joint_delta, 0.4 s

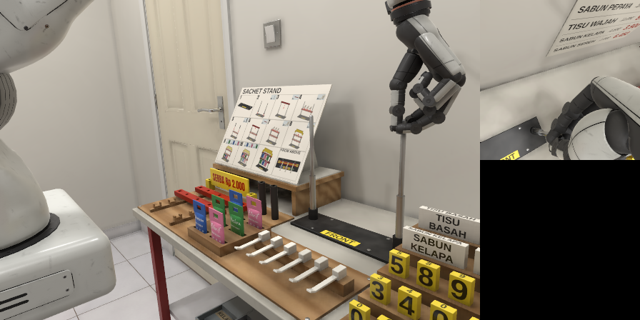R joints 14 43 61 -31 80 23, 747 -156 270, -22 36 -91, 50 -76 -42, 0, tips 21 60 175, 32 69 176, 8 69 174, -14 61 79, -31 59 72. Torso joints 565. Base. Camera 89 -515 376, 57 79 -22, 80 -60 -7

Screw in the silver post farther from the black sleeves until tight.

R484509484409634952500t504526489i498492496m500493497r500500500l501500500 B500500500
